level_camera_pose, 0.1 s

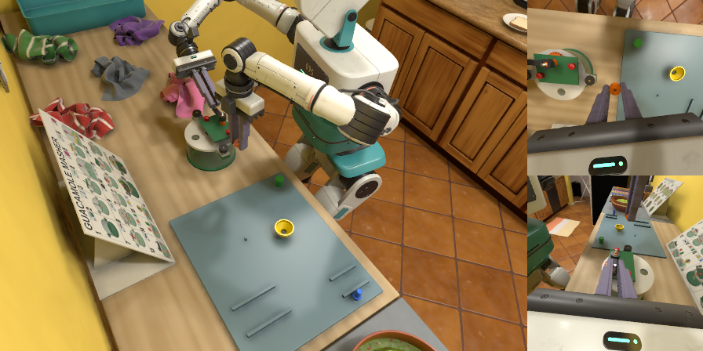R -112 736 936, 48 43 -76, -85 0 -53, 10. L -27 707 736, 0 100 0, 71 0 -71, 24. Base. Camera 893, 4 75 66, 100 -6 0
R472684484548543424415500447010 L493677434500600500571500429024 B500500500

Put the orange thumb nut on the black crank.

R472684484548543423415500447010 L488671446500600500590500455000
